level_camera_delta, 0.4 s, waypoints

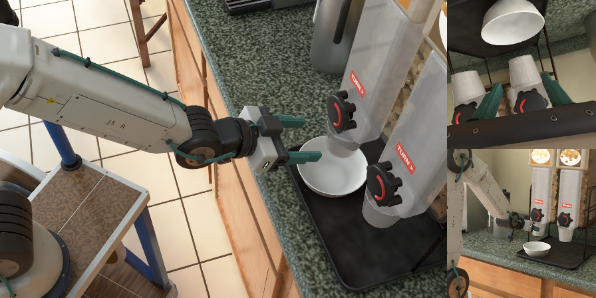R 147 684 509, 89 38 26, -27 -3 96, 68. Camera 1773, -1 81 58, 100 1 0

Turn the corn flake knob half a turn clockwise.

R503468501458485462521
